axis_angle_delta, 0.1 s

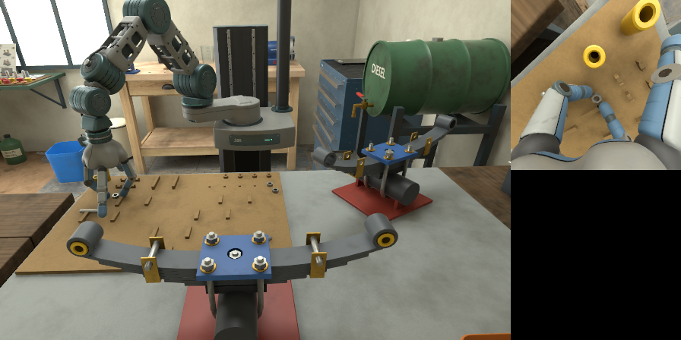R 455 -356 26, 0 0 -100, -16 99 0, 24, tips 0 -22 157, 124 0 138, 0 21 157, -124 0 138. Base. Camera 1216 36 487, -89 1 -46, 2 100 -2

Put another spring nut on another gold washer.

position: -0.1 0.0 -0.5; rotation: 0.79 0.60 0.13 0.4; gripper: 1.5; thumb: 0.0 0.5 0.0; index: 0.0 0.0 0.0; middle: 0.0 -0.4 0.0; ring: 0.1 0.0 0.1
base: 0.0 0.0 0.0
